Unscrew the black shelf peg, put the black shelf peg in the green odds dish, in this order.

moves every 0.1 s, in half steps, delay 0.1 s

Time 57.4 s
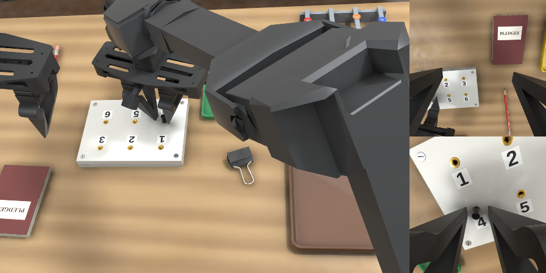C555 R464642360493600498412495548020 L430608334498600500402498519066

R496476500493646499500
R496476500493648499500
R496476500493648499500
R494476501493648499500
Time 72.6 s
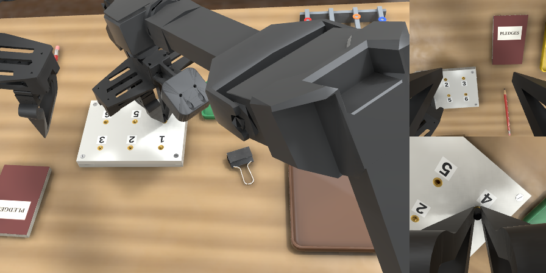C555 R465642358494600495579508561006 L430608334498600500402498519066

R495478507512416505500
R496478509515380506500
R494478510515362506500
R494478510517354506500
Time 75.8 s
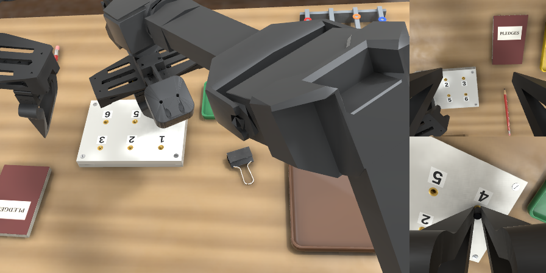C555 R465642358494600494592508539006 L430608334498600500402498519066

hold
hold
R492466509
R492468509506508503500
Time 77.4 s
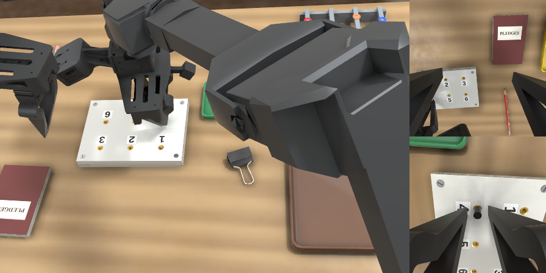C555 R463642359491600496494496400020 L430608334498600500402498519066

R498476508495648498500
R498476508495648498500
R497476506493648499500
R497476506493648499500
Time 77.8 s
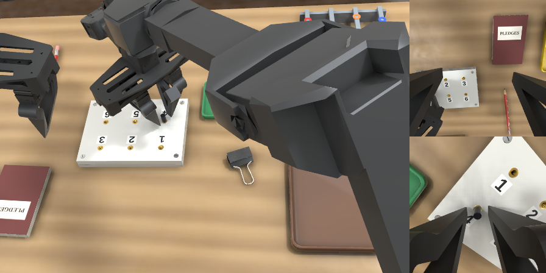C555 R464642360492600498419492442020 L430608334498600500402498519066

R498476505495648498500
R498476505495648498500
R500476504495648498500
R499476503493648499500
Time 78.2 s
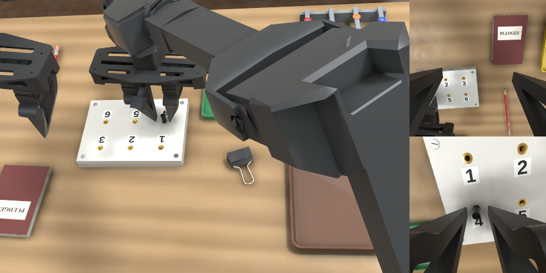C555 R464642360493600498404494527020 L430608334498600500402498519066

R498476501492646498500
R497476499492646498500
R497476502492648498500
R495476503495648498500
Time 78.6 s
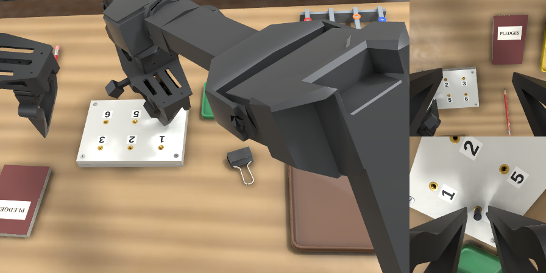C555 R465642359495600497460501591020 L430608334498600500402498519066

R493476504495648498500
R492476502493646499500
R492476502493638499500
R490476503496620500480
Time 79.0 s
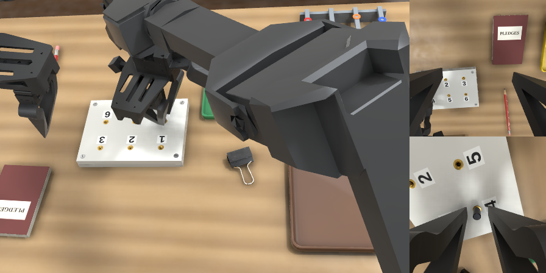C555 R465642358495600495545506589020 L430608334498600500402498519066

R492476507498578501500
R492476507502538503500
hold
R492478507505504504500
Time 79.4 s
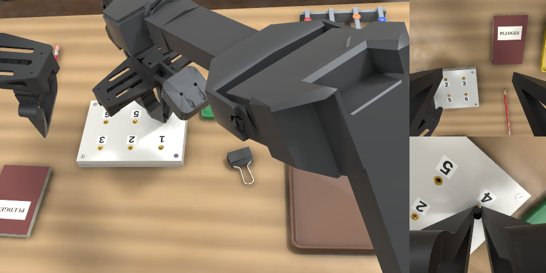C555 R465642358494600495578508562006 L430608334498600500402498519066

hold
R493478508506492503500
R493478508509458504500
R494478510512416505500
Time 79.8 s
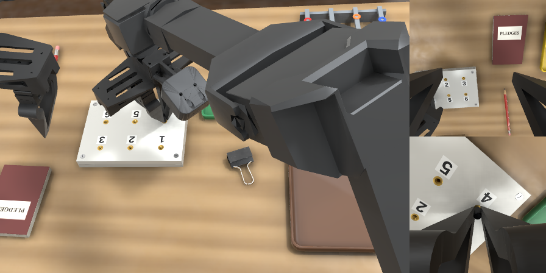C555 R465642358494600495578508563006 L430608334498600500402498519066

R494478510516380507500
R493478511516362507500
R493476511516354507500
R493476511516352507500
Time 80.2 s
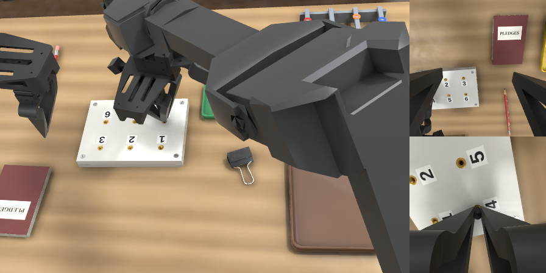C555 R465642359495600496520505598006 L430608334498600500402498519066

R490476510516350507500
R490478510516350507500
R490478510516350507500
R489478509516350507500
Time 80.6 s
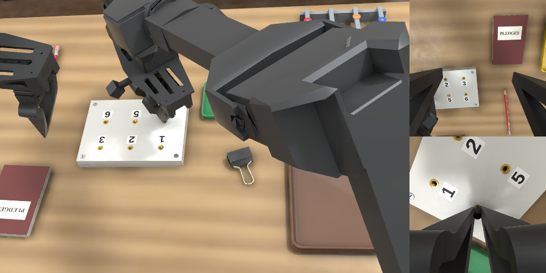C555 R465642359495600497438499578006 L430608334498600500402498519066

R489478509516350507500
R488476507516350507500
R490476506516350507500
R489476504516350507500
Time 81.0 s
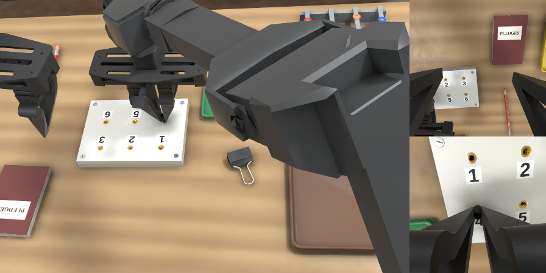C555 R464642360493600498401493489006 L430608334498600500402498519066

R490476503516350507500
R490476503516352507500
R492476502516352507500
R492476502516352507500
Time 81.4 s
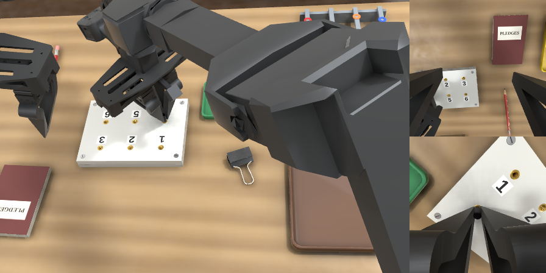C555 R464642359492600497437493422006 L430608334498600500402498519066

R494474501517350509500
R494472501517350509500
R495470503517352509500
R497468502516352507500
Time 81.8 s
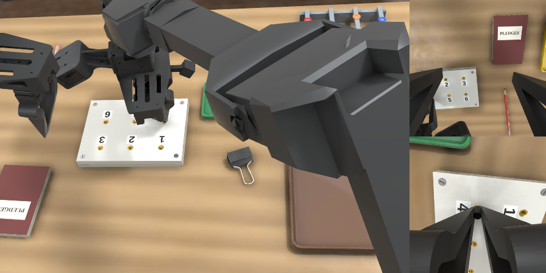C555 R463642359492600496521498402006 L430608334498600500402498519066

R498466504516352507500
R496464505517352509500
R497464506517350509500
R497464506517352509500
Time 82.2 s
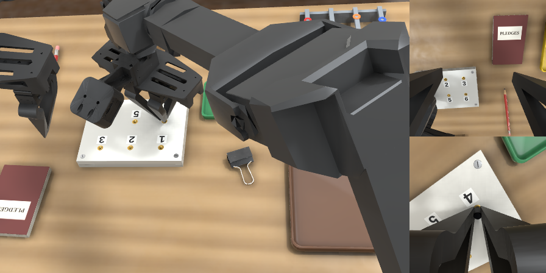C555 R464642358492600495589504454006 L430608334498600500402498519066

R498464508516362507500
R496464509516380507500
R494464510512422505500
R493464508509460504500
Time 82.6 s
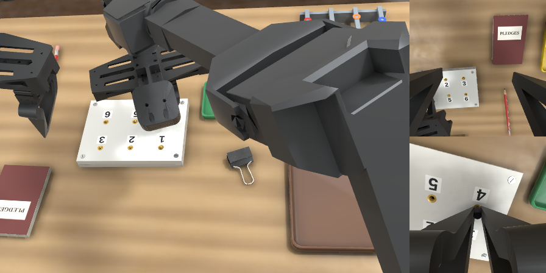C555 R465642358493600494593508535006 L430608334498600500402498519066

hold
hold
R492464509506498503514
hold
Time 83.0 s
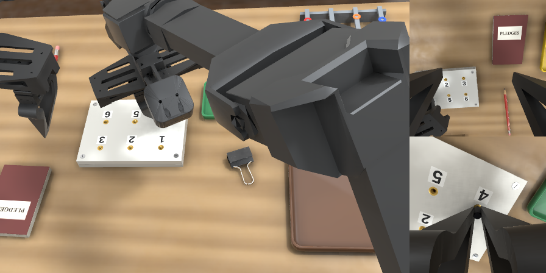C555 R465642358494600494592508539006 L430608334498600500402498519066

hold
hold
R492470509506508503500
R491474508504542502500
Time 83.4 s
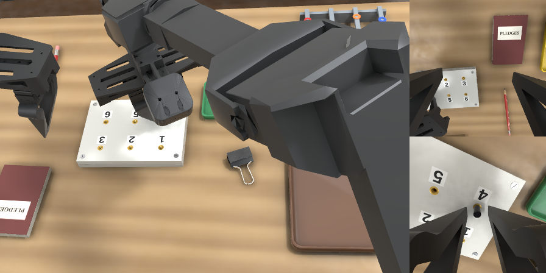C555 R465641358494600494592508539020 L430608334498600500402498519066

R491476508501582502500
R491480508498618501500
R490482506496636500500
R491482505494646501500
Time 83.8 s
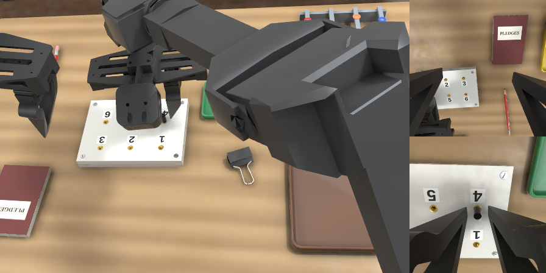C555 R464641358493600495599506492020 L430608334498600500402498519066

R491480505493648499500
R492480507493648499500
R493478508493648499500
R493478508493650499500
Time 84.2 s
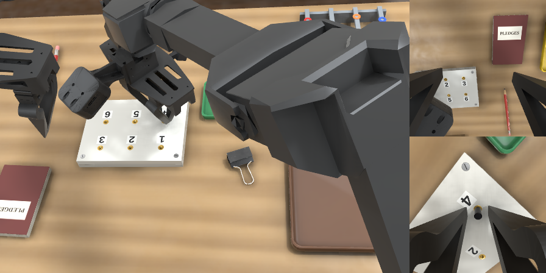C555 R464641359492600495557501418020 L430608334498600500402498519066

R493478508493650499500
R496478509495650498500
R496478509495648498500
R498478508495648498500
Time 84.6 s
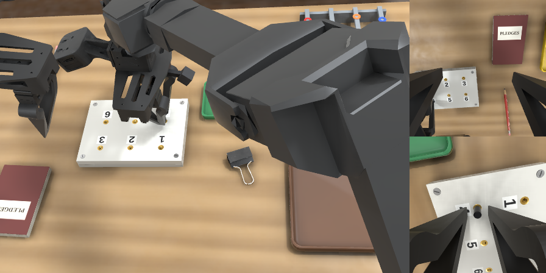C555 R463642359492600497461494408020 L430608334498600500402498519066

R498478508495648498500
R498478505495648498500
R498476505495648498500
R498476505493648499500
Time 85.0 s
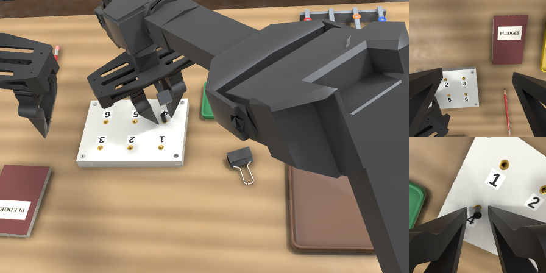C555 R464642360493600498408492462020 L430608334498600500402498519066

R498476504493648499500
R498476504493648499500
R499476503494648497500
R499476503494648497500
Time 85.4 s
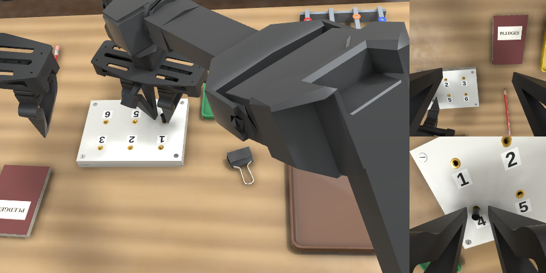C555 R464642360493600497412495547020 L430608334498600500402498519066

R498478504494648497500
R495476503495648498500
R494476501493648499500
R492476502493648499500
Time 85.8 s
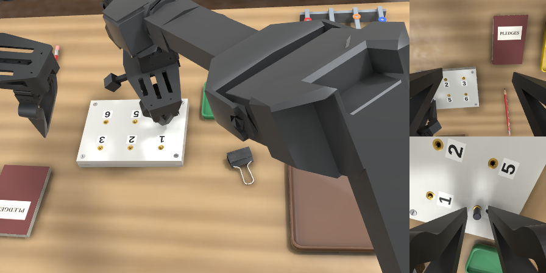C555 R465642359495600496481502598020 L430608334498600500402498519066

R492476502493646499500
R492476502495638498500
R493476504496620500480
R493476504498578501500
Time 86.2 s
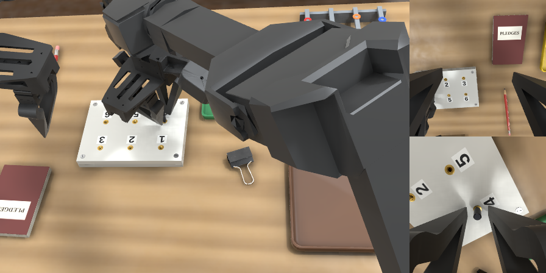C555 R465642358494600495568507573017 L430608334498600500402498519066

hold
R494476506
R494476506505494504500
R495476507507458505500
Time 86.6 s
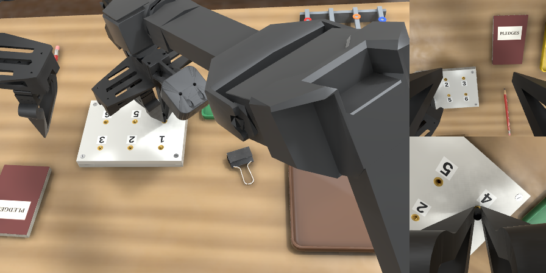C555 R465642358494600495578508562006 L430608334498600500402498519066

R495476507510418506500
R496476509513382507500
R496476509516364507500
R494478510516354507500
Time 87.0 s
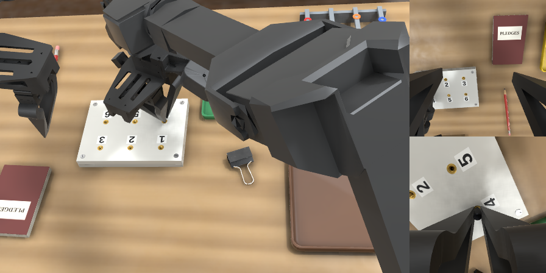C555 R465642359494600495541507591006 L430608334498600500402498519066

R494476510517352506500
R493476511517350506500
R492476509517350506500
R492476509516350507500
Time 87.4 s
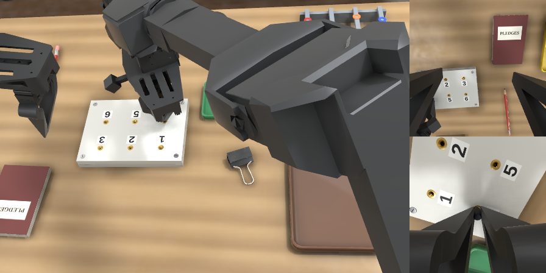C555 R465642359495600497446500584006 L430608334498600500402498519066

R492476509516350507500
R491476508516350507500
R491476508517352509500
R490476506517352509500
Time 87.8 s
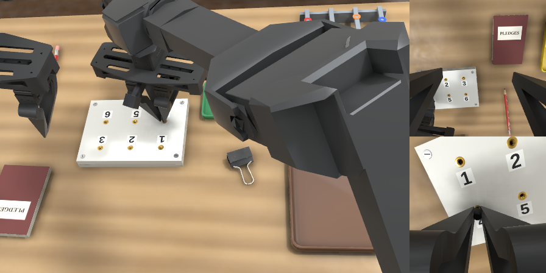C555 R464642360494600497403495522006 L430608334498600500402498519066

R490476506517352509500
R491476505517352509500
R491476505517352509500
R491476505517350509500
